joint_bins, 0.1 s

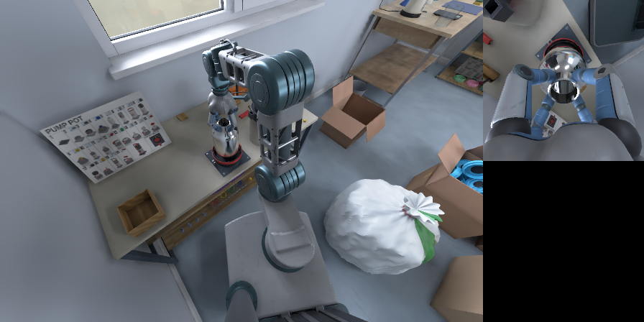R joints -4 -20 9 105 0 66 -102, 548 151 252, 0 0 -100, -59 81 0, 50, tips 0 -34 157, 35 0 157, 0 35 157, -35 0 157. Torso joints 590. Base. Camera 9 153 788, 53 -8 -84, -14 -99 0

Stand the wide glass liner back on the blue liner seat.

128 128 128 129 128 127 128 56 128 122 131 139 127 133 128 140 133 118 127 133 128 128 128 128
